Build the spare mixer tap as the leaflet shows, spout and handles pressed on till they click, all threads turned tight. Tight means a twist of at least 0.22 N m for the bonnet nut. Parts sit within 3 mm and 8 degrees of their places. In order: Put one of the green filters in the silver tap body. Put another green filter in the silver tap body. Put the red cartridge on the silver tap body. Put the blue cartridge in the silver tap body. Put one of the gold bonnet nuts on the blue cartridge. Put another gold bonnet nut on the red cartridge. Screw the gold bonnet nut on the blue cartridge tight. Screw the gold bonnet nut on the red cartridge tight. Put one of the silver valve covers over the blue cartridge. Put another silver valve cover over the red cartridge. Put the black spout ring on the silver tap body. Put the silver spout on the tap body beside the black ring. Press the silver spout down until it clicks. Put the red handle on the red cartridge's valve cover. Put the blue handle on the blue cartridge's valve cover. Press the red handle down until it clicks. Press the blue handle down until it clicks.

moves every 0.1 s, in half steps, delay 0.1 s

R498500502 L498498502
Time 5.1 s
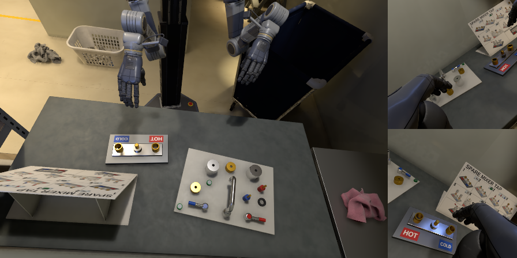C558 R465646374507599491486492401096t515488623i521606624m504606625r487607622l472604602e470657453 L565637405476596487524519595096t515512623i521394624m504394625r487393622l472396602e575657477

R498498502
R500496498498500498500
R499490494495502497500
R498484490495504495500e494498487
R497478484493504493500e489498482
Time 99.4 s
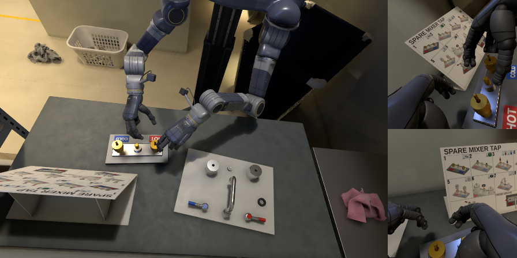C558 R475667347550579465445499417067t515506625i524588626m506588625r490541566l478539560e448670453 L497674338472596495567523571067t515494625i524412626m506412625r490459565l478461558e587670390

R607498473495512493500e529508448 L610504480515484514500r500501501
R605498473495510493500e524500441 L608504481515484514500
R603500472495510495500e529498436 L606506481515484514500
R605506471497512494500e537498435 L608506481515484514500
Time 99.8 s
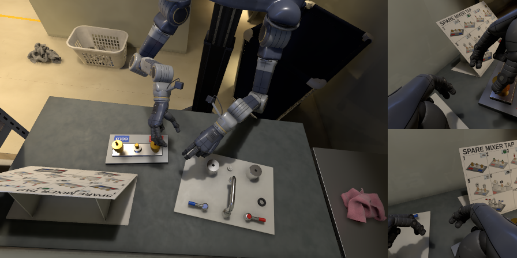C558 R499667340550576458438498422067t515506625i524588626m506588625r490541566l478539560e454672441 L520675333461592501554522581067t515494625i524412626m506412625r490460566l479461559e597677401

R605512471495512493500e542496438 L608504481515484514500
R601524474495510493500e543498446 L608504481515484514500
R597536477495510495500e547498453 L606504481515484514500
R589546476495510495500e548500463 L606506481515484514500
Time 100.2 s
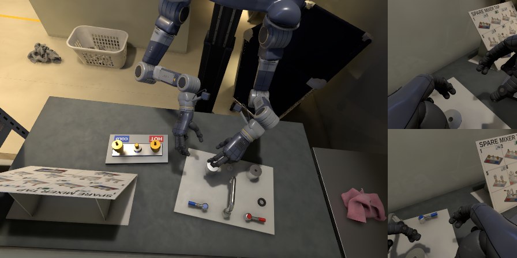C558 R521671333550572452431499427067t515506625i524588626m506588625r490541566l478539560e463672427 L544676328451587505541518589067t515494625i524412626m506412625r490460566l479461559e601680409

R577552478497510494500e546500472 L606504481515484514500
R552550485e532502484 L606504481515484516500
R528542489498502498500e515502495 L606504481515484514500
R509526496 L606504481515484514500
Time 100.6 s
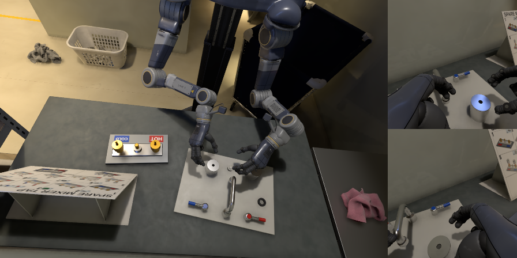C558 R536682328549570448427500431067t515506625i524588626m506588625r490541566l478539560e472671421 L568677324440579508528512595067t515494625i524412626m506412625r490460566l479461559e605680411

L604504482515484514500
L600508482515484514500
L591514484512484512500
L555526492507490507500e518494497
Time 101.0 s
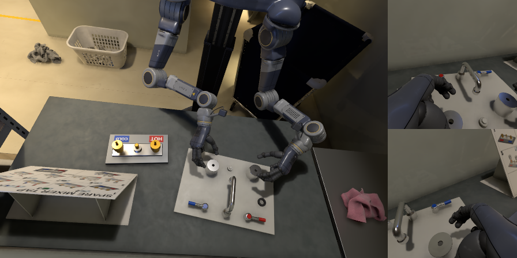C558 R537685328549569447427499431067t515506625i524588626m506588625r490541566l478539560e473672421 L590679319431571509515503599067t515494625i524412626m506412625r490460566l479461559e610678407

L516534499e507502507
L498526502
hold
hold
